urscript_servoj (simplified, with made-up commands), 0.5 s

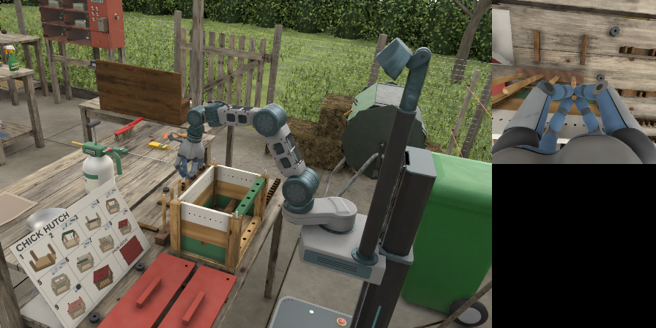R joints -29 34 25 81 -3 63 128, 678 50 210, 17 1 -98, -63 -76 -12, 10, tips 0 -14 157, 14 0 157, 0 15 157, -15 0 157. Torso joints 583. Base. Camera 57 1245 950, 26 -85 -45, -94 -33 8
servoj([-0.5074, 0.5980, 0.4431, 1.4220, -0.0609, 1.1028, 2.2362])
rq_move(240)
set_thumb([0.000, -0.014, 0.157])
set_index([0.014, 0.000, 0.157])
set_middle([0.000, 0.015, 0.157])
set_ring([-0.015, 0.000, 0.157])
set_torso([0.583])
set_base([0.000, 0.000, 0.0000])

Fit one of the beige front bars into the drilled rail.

servoj([-0.4893, 0.5754, 0.4217, 1.3639, -0.0703, 1.1818, 2.2512])
rq_move(255)
set_thumb([0.000, 0.009, 0.142])
set_index([-0.021, 0.000, 0.131])
set_middle([0.000, -0.021, 0.131])
set_ring([0.021, 0.000, 0.131])
